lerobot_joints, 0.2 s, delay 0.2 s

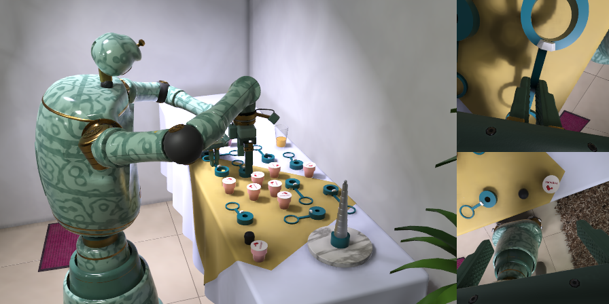R joints 123 49 -96 104 -114 120 -166, 480 -241 310, 0 -1 -100, 0 -100 1, 110. L joints 72 56 -79 111 102 -101 10, 449 271 55, 0 0 -100, -97 -25 0, 9. Torso joints 272. Base. Camera 247 -1470 928, 13 89 -43, 99 -16 -2
{"right_j1.pos": 122.8, "right_j2.pos": 49.0, "right_j3.pos": -96.1, "right_j4.pos": 104.1, "right_j5.pos": -114.4, "right_j6.pos": 120.4, "right_j7.pos": -165.8, "right_grip.pos": 100, "left_j1.pos": 72.5, "left_j2.pos": 56.4, "left_j3.pos": -79.3, "left_j4.pos": 111.2, "left_j5.pos": 102.4, "left_j6.pos": -100.8, "left_j7.pos": 10.0, "left_grip.pos": 8, "t1.pos": 272.5, "forward.pos": 0.0, "left.pos": 0.0, "turn_left.pos": 0.0}

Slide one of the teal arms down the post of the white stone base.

{"right_j1.pos": 122.8, "right_j2.pos": 49.0, "right_j3.pos": -96.1, "right_j4.pos": 104.2, "right_j5.pos": -114.4, "right_j6.pos": 120.3, "right_j7.pos": -165.7, "right_grip.pos": 100, "left_j1.pos": 88.0, "left_j2.pos": 47.1, "left_j3.pos": -80.2, "left_j4.pos": 94.8, "left_j5.pos": 118.3, "left_j6.pos": -111.8, "left_j7.pos": 34.0, "left_grip.pos": 0, "t1.pos": 272.6, "forward.pos": 0.0, "left.pos": 0.0, "turn_left.pos": 0.0}
